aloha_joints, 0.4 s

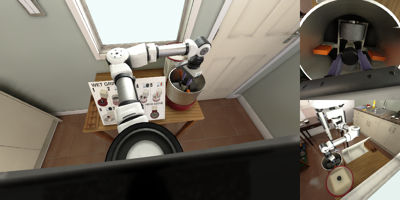R joints -18 94 87 104 85 92 164, 648 -281 952, 0 0 -100, 94 34 0, 41. Torso joints 654. Base. Head -6 58. Camera 238 -8 1431, 52 -6 -85, -11 -99 0
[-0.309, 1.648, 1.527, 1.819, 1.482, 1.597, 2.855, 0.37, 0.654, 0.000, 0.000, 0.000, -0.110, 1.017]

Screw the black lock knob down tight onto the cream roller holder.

[-0.313, 1.645, 1.523, 1.819, 1.481, 1.593, 2.859, 0.51, 0.654, 0.000, 0.000, 0.000, -0.110, 1.016]
